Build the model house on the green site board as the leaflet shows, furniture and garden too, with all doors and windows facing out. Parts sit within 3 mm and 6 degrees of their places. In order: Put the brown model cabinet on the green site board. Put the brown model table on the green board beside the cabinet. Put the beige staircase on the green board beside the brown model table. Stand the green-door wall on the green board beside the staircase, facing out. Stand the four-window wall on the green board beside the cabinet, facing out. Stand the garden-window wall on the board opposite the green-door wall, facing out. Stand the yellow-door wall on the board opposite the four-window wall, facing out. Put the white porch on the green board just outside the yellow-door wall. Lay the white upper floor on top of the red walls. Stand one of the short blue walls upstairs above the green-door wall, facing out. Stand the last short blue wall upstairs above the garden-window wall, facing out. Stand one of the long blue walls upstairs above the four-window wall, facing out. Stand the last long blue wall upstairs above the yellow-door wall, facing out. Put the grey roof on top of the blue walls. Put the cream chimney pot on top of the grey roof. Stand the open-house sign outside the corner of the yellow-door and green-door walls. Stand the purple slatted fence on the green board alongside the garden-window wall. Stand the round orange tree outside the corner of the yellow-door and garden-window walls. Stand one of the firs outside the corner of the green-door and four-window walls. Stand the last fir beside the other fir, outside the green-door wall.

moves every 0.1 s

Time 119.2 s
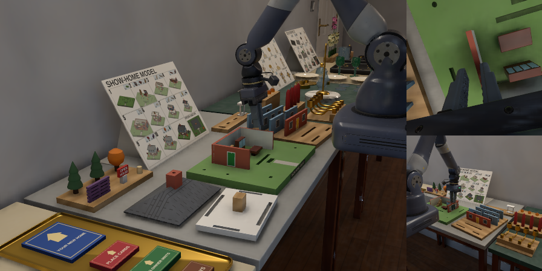C518 R544603599514599492454500411019e573474587

R520480526498484502500
R525487532498477503500
R526492533498473505500
R527496533498471505500
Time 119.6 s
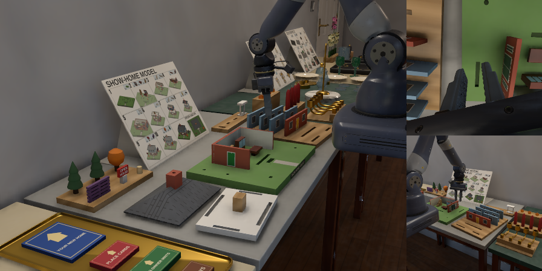C518 R555598613511599493489495401023e583468592

R526498533499470504500
R525498532499470504500
R525498532499470504500
R526499532500470504500
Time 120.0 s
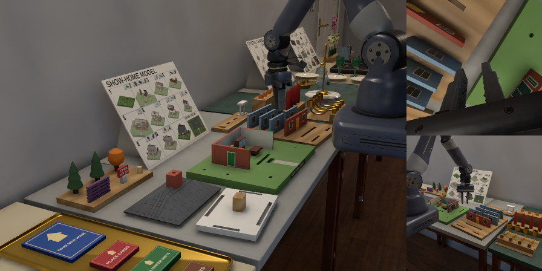C518 R565598625507600495528494404023e591467599

R526499532500470504500
R525500532501470504500
R525501533501469504500
R526505532501472503500
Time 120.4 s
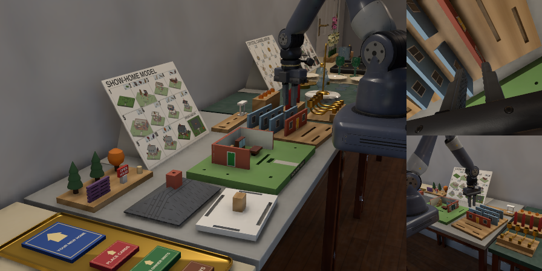C518 R578598641501600498572498430023e599467606

R526511532501477502500
R520515525501485501500
R511517514501492501500
R505513505
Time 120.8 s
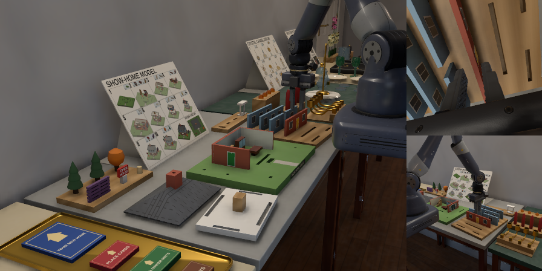C518 R585605650499600499584500445023e603471615

R502506501
R500501500
hold
hold
hold
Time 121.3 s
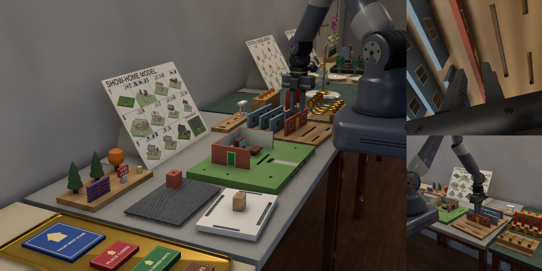C518 R585606650499600499584500445023e602472616

hold
R500499499
hold
R500500499
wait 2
R501505500
R501512500
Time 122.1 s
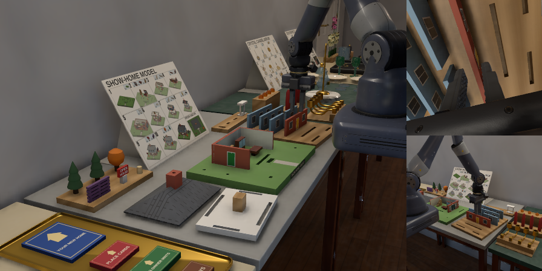C518 R585607650499600499584500445023e602473617

R500516500
R500517499500500499492
R500514499
R500509500
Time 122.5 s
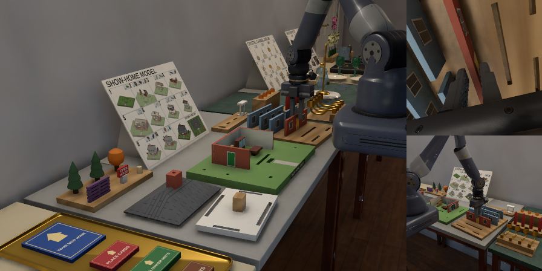C518 R585614650500600499584499445015e599478621

R501504500
hold
hold
R500499499500500501485
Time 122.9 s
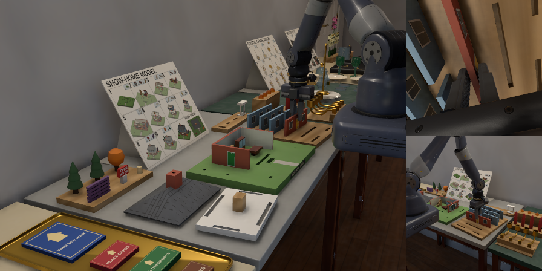C518 R585615650500600499584499445015e599478622

hold
hold
hold
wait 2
R501495500
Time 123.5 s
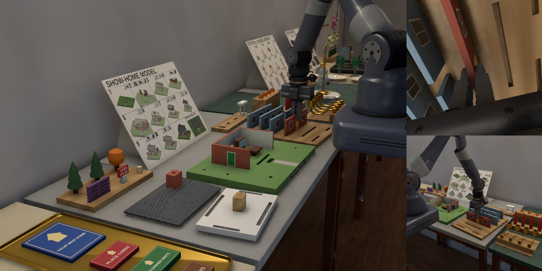C518 R585615650500600499584500445007e599478622

R501488500
R500475500
R500464498
R497456491
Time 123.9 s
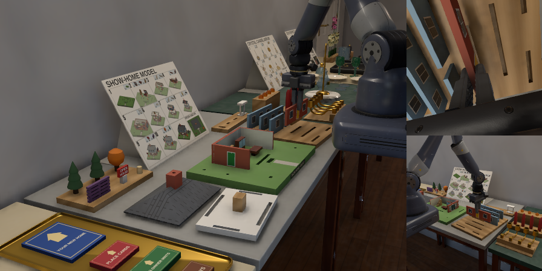C518 R585602650499600499584500445007e603472616

R492455480
R485465464500499499500
R479478452
R475488444500498500500
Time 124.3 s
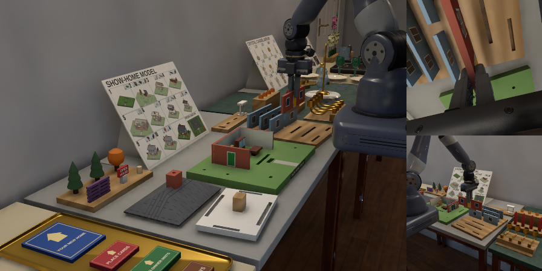C518 R579590636501600500584499446007e605461598

R475495441499498501500
R476500441499498501500
R475501442
R474501441499498501500
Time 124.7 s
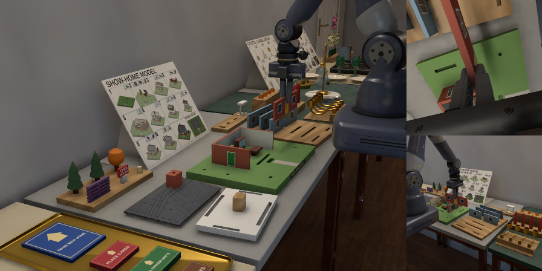C518 R566589607500600500586500448007e601458585

R474501441
R475502441499498500500
R474504441
R474510443499499501500
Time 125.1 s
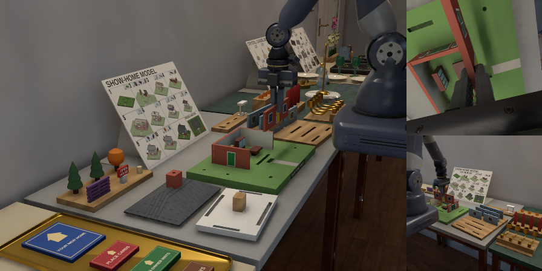C518 R554590582501600500587500451007e595458573

R474519449499499501500
R478531464
R483540478499499500500
R490535491
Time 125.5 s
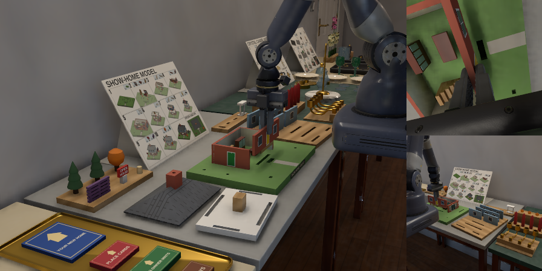C518 R545604568501600500588499452007e579466567

R495523499499500501500
R499512502
hold
hold
hold
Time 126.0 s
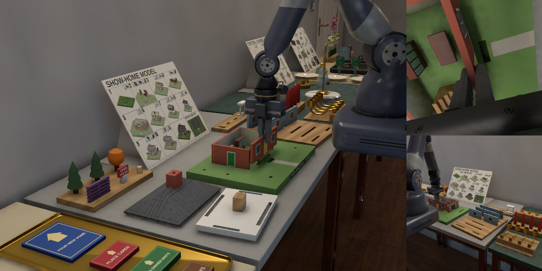C518 R544608568500600499588500452007e572470567

hold
hold
hold
R501500501
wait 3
R501500501
R500502501
R499504501
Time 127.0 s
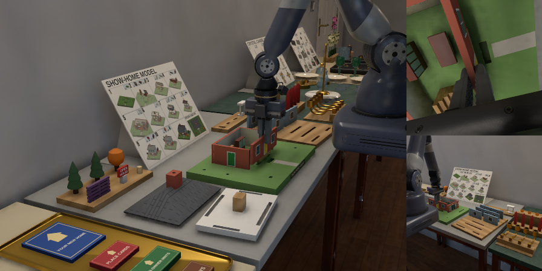C518 R544609569500600499588500452007e572471567

R499505501
R500505501
R501505500
R501505500
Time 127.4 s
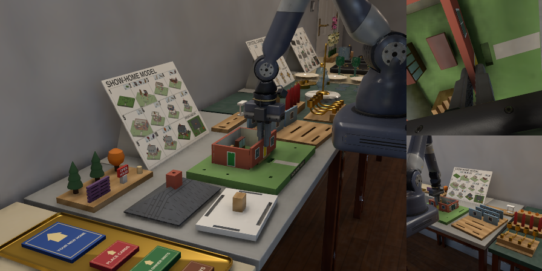C518 R544612569500600499588500452007e569473568

R501505500
R501504500
R501502500
hold
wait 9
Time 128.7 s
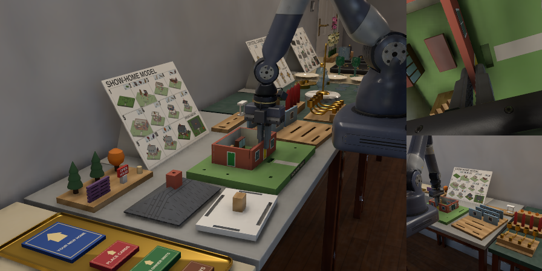C518 R544613569500600499588500452007e568474568

R501499500500500500514
R501499500500500500512
hold
hold
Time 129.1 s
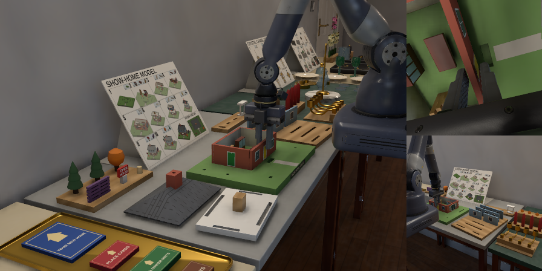C518 R544613569500600499588500452019e568474568

R500498501
R500491501
R501482502
R501474508
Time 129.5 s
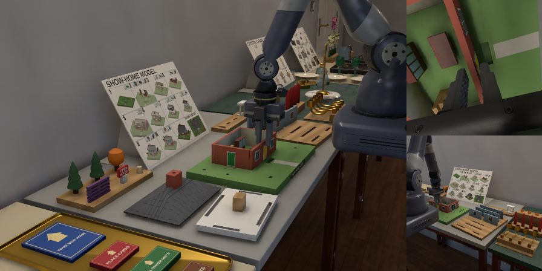C518 R544609569500600499588500452019e571471568

R500472518500502500507
R499478536500506500500
R498486551500509500516
R498493557500514500500
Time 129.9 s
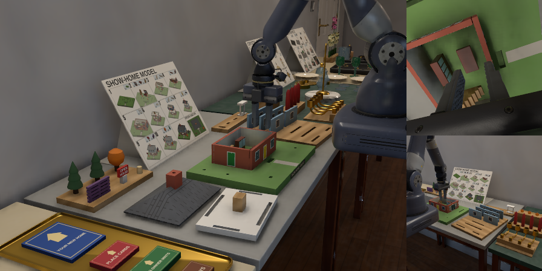C518 R543600583499600499584500445035e580466575

R498497557500518499517
R498499556500520499500
R498500556501521500519
R498500556501522500500
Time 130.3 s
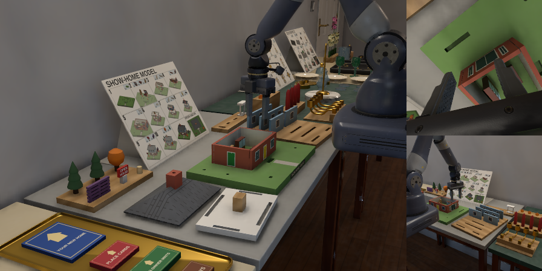C518 R543599608500600499564499424060e581468589

R498500554501521500511
R498500555501521500500
R498500555501521500500
R498499555500521500500
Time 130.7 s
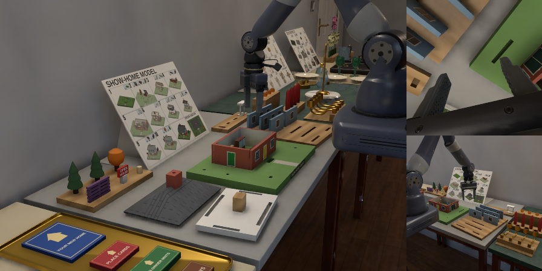C518 R542599629500600499541499409071e582473601

R498499555500522500500
R498500555501522500500
R498500554501521500500
R498499553501520500500
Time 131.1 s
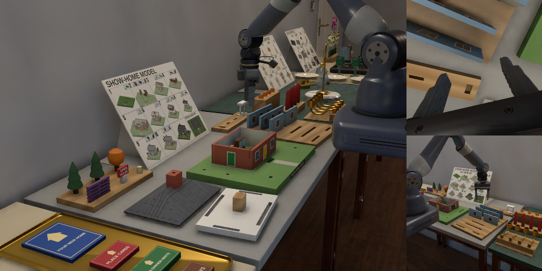C518 R541599656499600499505499400071e582481613

R498499554501521500500
R498499555500521500500
R498499554500520500500
R497500556501519500500
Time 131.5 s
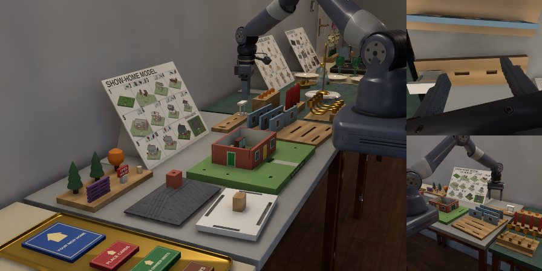C518 R541598680500600499474499403071e583492625

R497503556501517500500
R498510553501512501500
R498515548501508501500
R498517529501504500500
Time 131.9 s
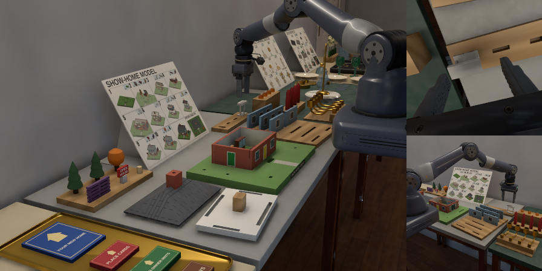C518 R540602703499600499455499410071e582513637

R499516513
R500508503
R500502500
hold
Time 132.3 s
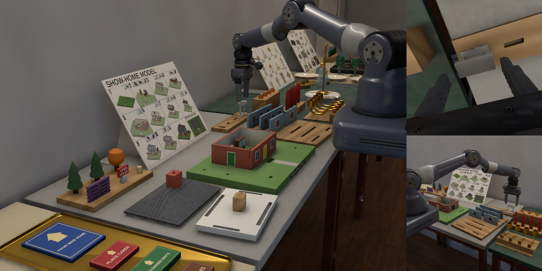C518 R540607707500600500454499411071e582520639

R500499499
hold
hold
R500498498
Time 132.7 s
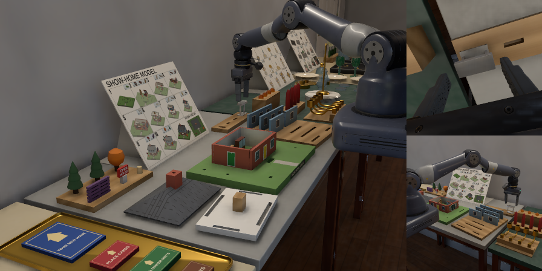C518 R540607707499600500454500411071e582520639

hold
hold
hold
R501505499
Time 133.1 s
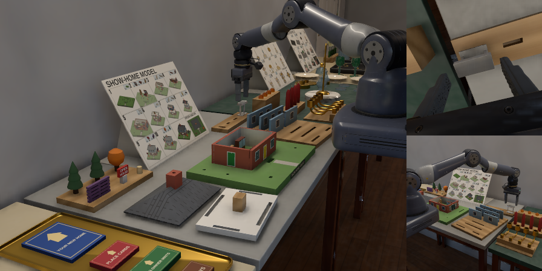C518 R539607707499600500454500411071e582520639

R501511499
R501515499
R501514499500500501492
R501512499
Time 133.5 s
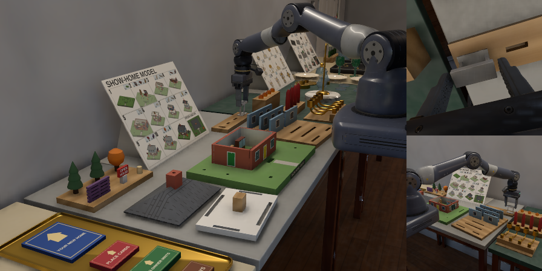C518 R540613706499600500454499411063e581523640

R501508499
R500503499
hold
hold
R501499499500500500460
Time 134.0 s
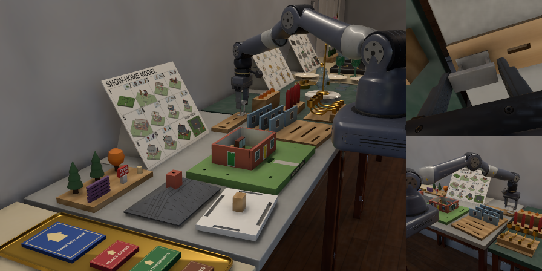C518 R539615706499600500454499411063e581524640

R501499499500500500460
R501499500500500500460
R500499500500500500490
R500499499500500500490
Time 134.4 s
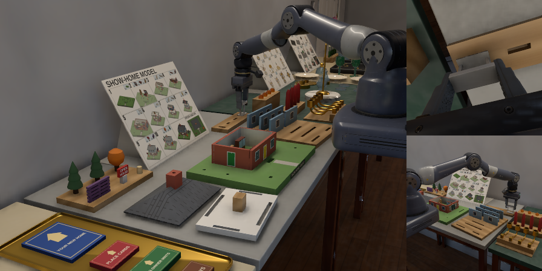C518 R539615707499600500454499411055e581525640

R501499499500500500490
R501499499
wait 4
R501494499
R501487499
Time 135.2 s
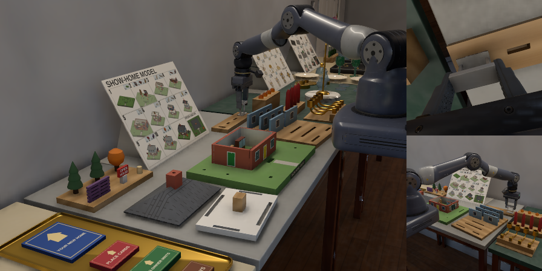C518 R539614706499600499454499411055e581524640

R501475497
R501465491
R502460475
R504461459
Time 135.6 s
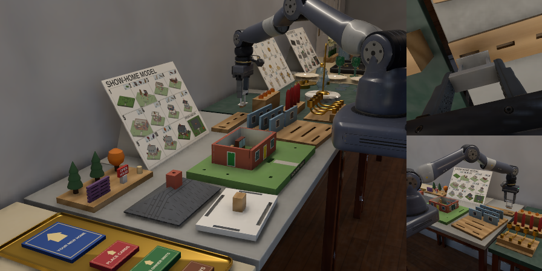C518 R540601701499600500454499411055e582510636

R506469447
R507478440
R506486437
R506489436500501500500
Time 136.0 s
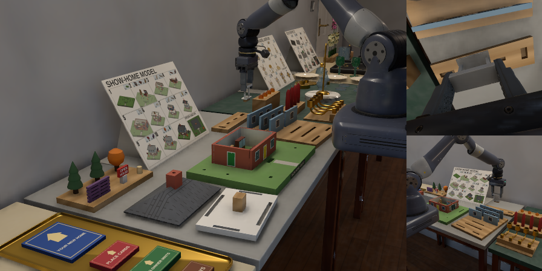C518 R542591677499600500454500411055e585486621

R507490434
R507489435
R506490437499500499500
R506490436
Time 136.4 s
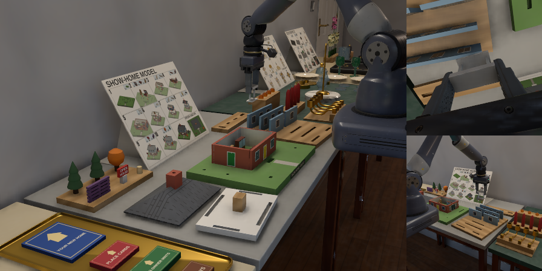C518 R544587652499600501454500411055e588471604

R505490437
R506490436499501500500
R506491437
R505491437
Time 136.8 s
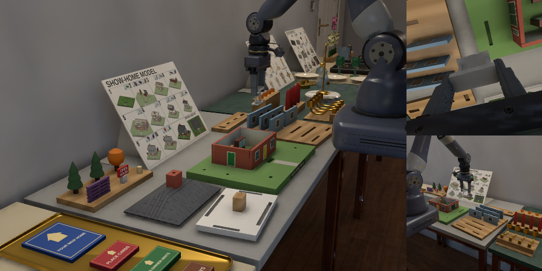C518 R545583624500600501453500412055e593462588

R505490436
R505490436
R505491437
R505494437
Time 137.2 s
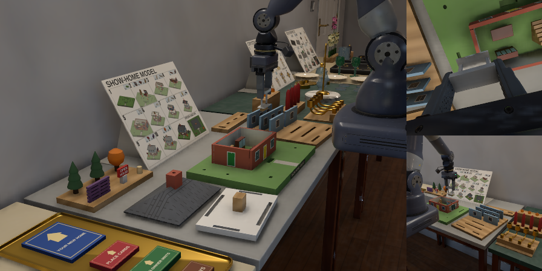C518 R547579593500600501453500412055e599456574

R505501438499501500500
R505512444
R503528458
R501541475
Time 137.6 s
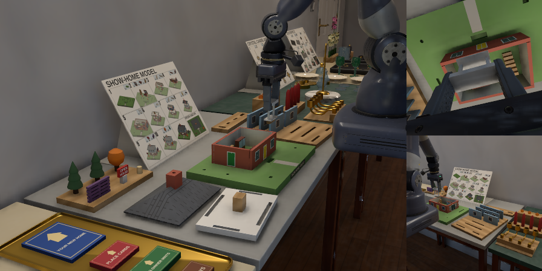C518 R549585569500600501452501412055e597457566

R500551489
R500553497
R500542500
R500525501
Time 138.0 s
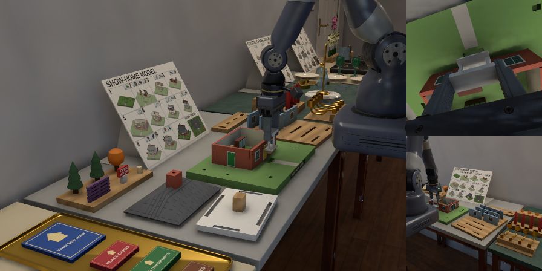C518 R549606566500600500452500412055e576467565

R501512501
hold
hold
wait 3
R500500501
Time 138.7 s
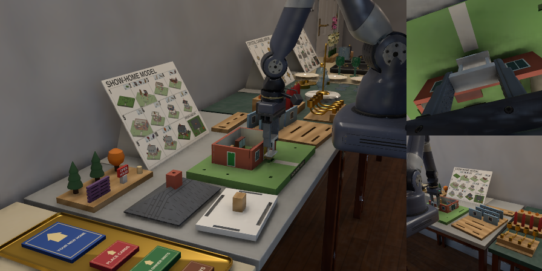C518 R549609566500600500452500412055e573470566

R500500502
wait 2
R501500500
hold
R501502500
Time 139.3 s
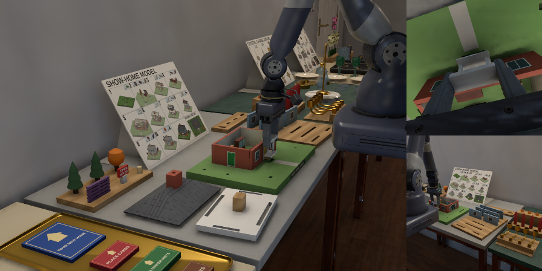C518 R549609567500600500452500412055e573470566

R501504500
R501505500
R501505501499500501500
R501505501
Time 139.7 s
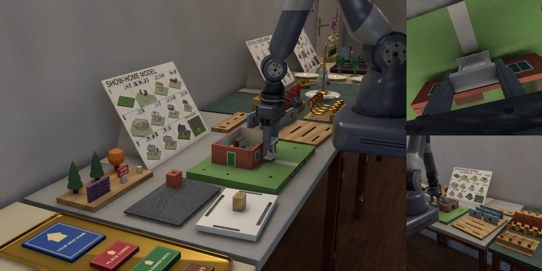C518 R549612566499600500452499412055e571471566

R501505501500500500500
R500505500
R500505500
R501504500
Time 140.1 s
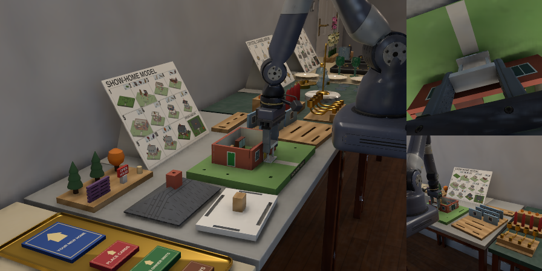C518 R549614567499600500452499412055e568473566

hold
R501499500
hold
hold
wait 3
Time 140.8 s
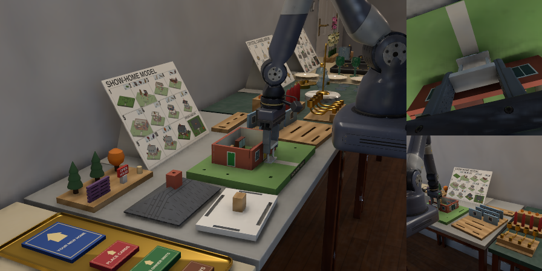C518 R549614566499600500452500412055e568473566

R501500501500500500514
R501500501500500500512
hold
hold
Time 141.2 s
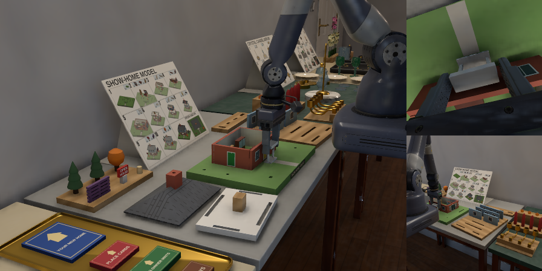C518 R549614567500600500452500412067e568474566

R500498500
R500491500
R500482499
R499476493500498500500
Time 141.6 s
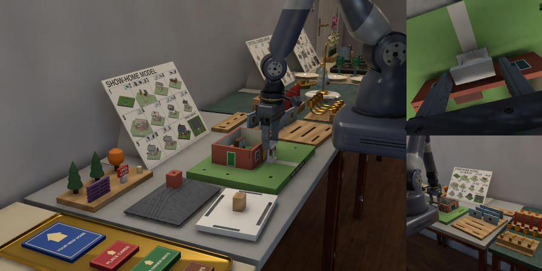C518 R549609566500600500452500412067e572471566

R496474484500495500491
R490480471500488500500
R486487460500480500484
R485494457500475500500
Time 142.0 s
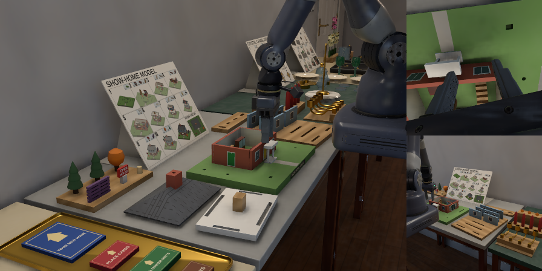C518 R543601552499600500473500404049e578466558

R485498459499472500490
R486500460499470500500
R486501460500470500500
R487501460500471500500
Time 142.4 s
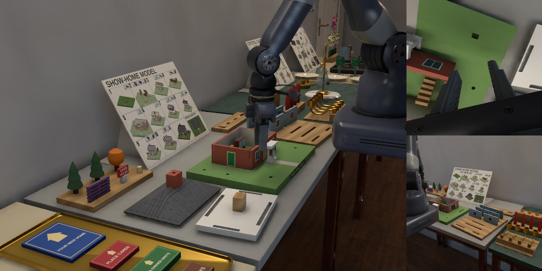C518 R537602534500600500518500402039e576469548

R486500459499470500500
R486500460499471500500
R486500461499471500500
R487500461500471500500
